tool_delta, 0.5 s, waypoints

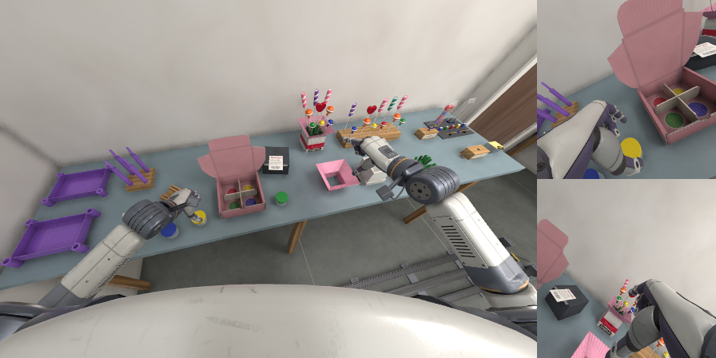R 261 422 398, -26 79 55, -35 -61 72, 72, tips 15 -12 123, 16 105 124, 6 44 74, -10 40 66, -21 39 60. L -248 576 288, 24 97 7, 26 1 -97, 45, tips 15 -5 125, 15 -88 126, 6 -43 74, -10 -40 66, -21 -39 60. Base. Head 0 54. Camera 668, 0 81 59, 100 0 0

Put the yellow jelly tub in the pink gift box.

R500500500500500500499t500500500i500500500m501499501r499500500l501500500 L479503506508514473501t500500500i500499500m500500499r500500500l500500500 B500500500 E501500
